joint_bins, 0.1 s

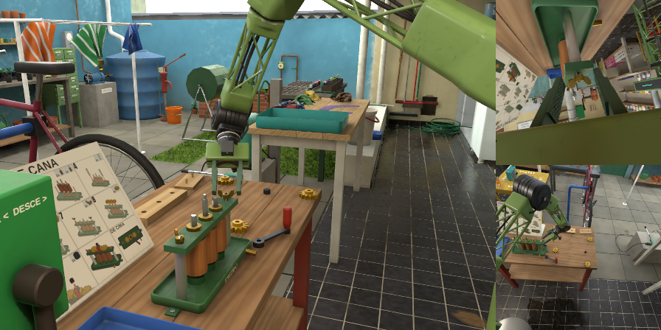R joints 10 58 93 32 74 19, 803 -5 148, -48 60 -63, -78 -63 -1, 50. Torso joints 775. Base. Camera 128 745 524, 60 -74 -29, -78 -63 0

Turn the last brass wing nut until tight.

126 124 132 124 114 131 123 128 128 128 128
